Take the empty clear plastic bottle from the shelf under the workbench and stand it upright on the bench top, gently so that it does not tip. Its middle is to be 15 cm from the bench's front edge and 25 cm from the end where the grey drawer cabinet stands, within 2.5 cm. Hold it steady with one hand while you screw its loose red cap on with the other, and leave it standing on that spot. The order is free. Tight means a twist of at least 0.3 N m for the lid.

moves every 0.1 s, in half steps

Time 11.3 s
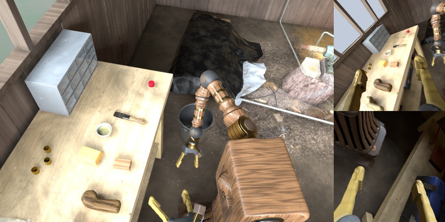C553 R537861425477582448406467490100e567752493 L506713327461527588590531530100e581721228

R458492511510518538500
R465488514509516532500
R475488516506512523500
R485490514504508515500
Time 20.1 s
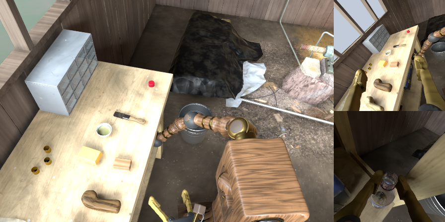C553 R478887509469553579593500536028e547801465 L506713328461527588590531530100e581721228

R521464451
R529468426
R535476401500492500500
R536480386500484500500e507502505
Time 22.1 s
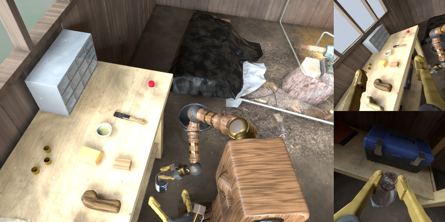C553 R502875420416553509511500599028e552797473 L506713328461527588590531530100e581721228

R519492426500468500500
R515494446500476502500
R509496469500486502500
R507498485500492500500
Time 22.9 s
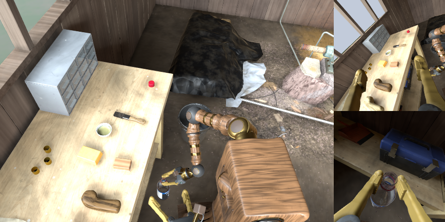C553 R504875411415553497496500600028e550798471 L506713328461527588590531530100e581721228

R502490500e496494497 L504492499e478492508
R502478500e496482497 L504480499e478478508
R502464500e497466495 L506462499e478462508
R502450500e495452495 L506448501e478448508
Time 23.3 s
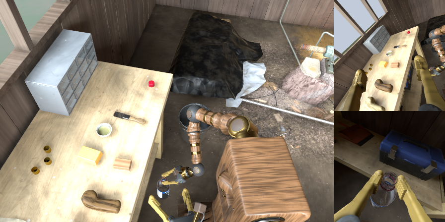C553 R504870411415553497496500600028e551795471 L506709327461527588590531530100e581719228

R502438500e492442497 L506436501e478440510
R502436500e492440499 L504436501e478440510
R502440500e492444497 L504440501e476442510
R504446501e493448495 L504446501e476444508
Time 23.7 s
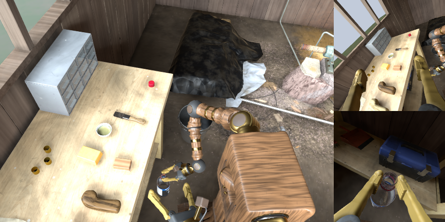C553 R504860411415553497496500600028e551785471 L506698327461527588590531530100e581709228

R502444500e493446495 L504444501e476444508
R504446501e493446495 L504444501e476444508
R502446500e493446495 L506446501e476444508
R502446500e491446492 L504446499e476444508
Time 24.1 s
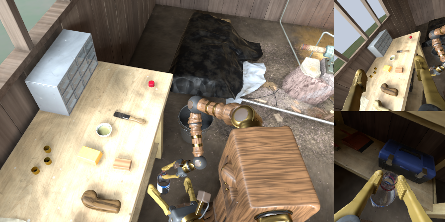C553 R504851411415553497496500600028e551776472 L506689328461527588590531530100e581700228

R502448500e491446492 L504446499e478444508
R502448498e491448492 L504446499e476444508
R502448498e493448493 L506446501e476444508
R502450498e491448490 L506450501e476446508
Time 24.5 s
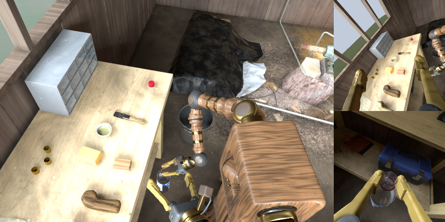C553 R504842411415553497496500600028e551767471 L506680327461527588590531530100e582691228

R504462501e492456488 L506462501e477454506
R504478501 L504478499
L504490499
R502496500
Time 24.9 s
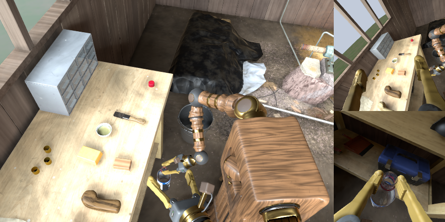C553 R505838411415553497496500600028e551762471 L506677327461527588590531530100e582685228

hold
hold
hold
hold
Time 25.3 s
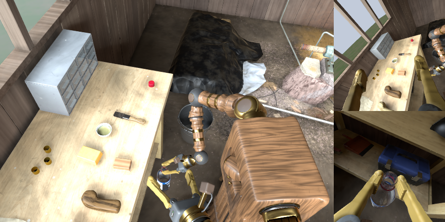C553 R504838411415553497496500600028e551762471 L506676327461527588590531530100e582685228

hold
hold
hold
hold
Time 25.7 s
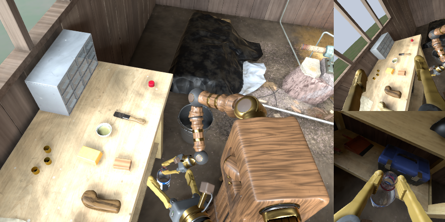C553 R504838411415553497496500600028e551762471 L506676327461527588590531530100e582685228

hold
R501482492500494500500
R498464486500488500500
R495436473500478500500
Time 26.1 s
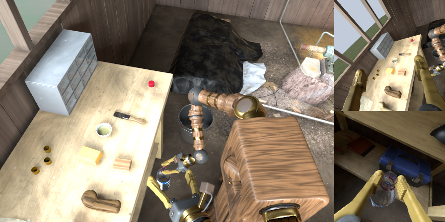C553 R504835409416553494492500600028e551760472 L506676327461527588590531530100e582685228

R492414462500470500500
R490394454500464502500
R491382448500460502500
R489376445500458502500
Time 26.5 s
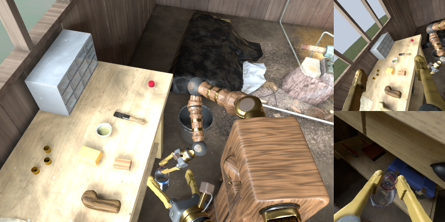C553 R502817401419553476472500596028e550749478 L506676327461527588590531530100e582685228

R489374443500456500500
R489374443500456500500
R491374446500456500500
R489374445500456502500
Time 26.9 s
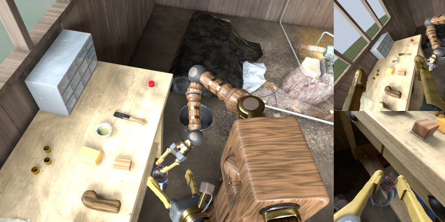C553 R500795392428553456448500585028e550734483 L506676327461527588590531530100e582685228

R489372445498456502500
R491370448498456502500
R492368452500458502500
R493366460500466500500
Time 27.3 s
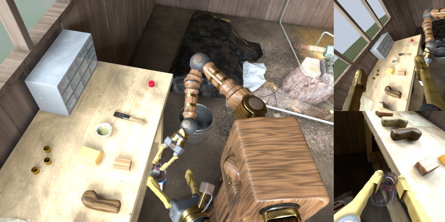C553 R498773383441553439428500569028e550717484 L506676327461527588590531530100e582685228

R493364468500476500500
R496362477500490500500
R498360486500502502500
R501360492500510502500
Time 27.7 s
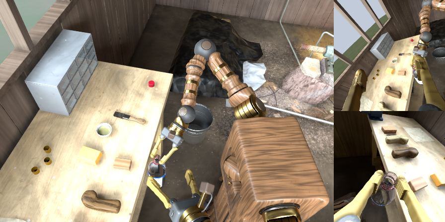C553 R497750379445553435424500565028e554695481 L506676327461527588590531530100e582685228

R500360498500512502500
R499362508500512500500
R493366519500512500500e569382453
R485384538500512500500e570404459
